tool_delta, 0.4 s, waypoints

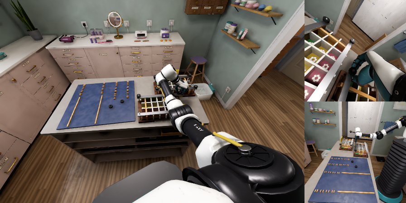R 210 572 606, 3 100 0, 100 -3 8, 21, tips 12 28 124, 24 64 124, 6 64 125, -10 43 56, -22 42 51. Base. Head -26 48. Camera 674, 0 75 67, 100 0 0

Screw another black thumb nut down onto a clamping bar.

R499501499500500501515t502492500i500508501m500507500r500499503l501498502 B500500500
